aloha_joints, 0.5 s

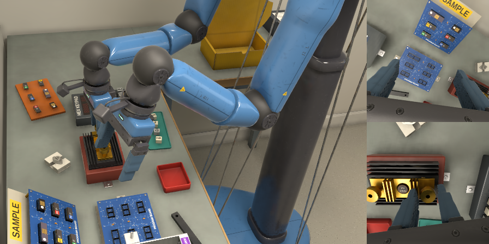R joints -24 19 78 0 -98 -167, 515 -26 99, 0 0 -100, 18 -98 0, 34. L joints 9 11 118 2 -109 -169, 525 282 257, 34 3 -94, 31 -95 9, 94. Torso joints 761. Base. Camera 633 949 895, -28 -73 -62, -95 29 8
[0.161, 0.186, 2.067, 0.028, -1.903, -2.955, 1.00, -0.411, 0.340, 1.368, 0.000, -1.709, -2.916, 0.36, 0.761, 0.000, 0.000, 0.000]

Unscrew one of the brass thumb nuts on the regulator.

[0.161, 0.186, 2.067, 0.028, -1.903, -2.955, 1.00, -0.411, 0.338, 1.368, 0.001, -1.708, -2.482, 0.35, 0.761, 0.000, 0.000, 0.000]
